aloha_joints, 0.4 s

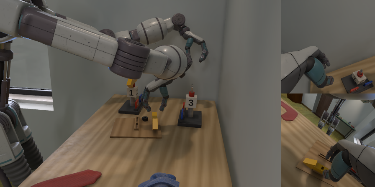R joints 79 19 -86 71 107 -97 -115, 622 1 113, 0 1 -100, -97 23 0, 42, tips 21 27 153, 34 89 155, 9 90 155. L joints 72 25 -26 53 66 -77 -9, 915 254 308, -14 -34 -93, -92 38 0, 41, tips 21 -28 153, 30 -88 154, 6 -89 154. Torso joints 557. Base. Camera 337 -1180 549, 17 94 -29, 98 -18 0
[1.253, 0.441, -0.461, 0.930, 1.149, -1.347, -0.165, 0.34, 0.021, -0.028, 0.153, 0.030, -0.088, 0.154, 0.006, -0.089, 0.154, 1.384, 0.330, -1.504, 1.241, 1.863, -1.688, -1.999, 0.35, 0.021, 0.027, 0.153, 0.034, 0.089, 0.155, 0.009, 0.090, 0.155, 0.557, 0.000, 0.000, 0.000]

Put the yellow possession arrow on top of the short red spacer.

[1.253, 0.440, -0.460, 0.926, 1.149, -1.346, -0.167, 0.34, 0.022, -0.028, 0.153, 0.030, -0.089, 0.154, 0.006, -0.089, 0.154, 1.377, 0.316, -1.513, 1.221, 1.852, -1.699, -2.027, 0.35, 0.021, 0.027, 0.153, 0.034, 0.089, 0.155, 0.009, 0.090, 0.155, 0.558, 0.000, 0.000, 0.000]
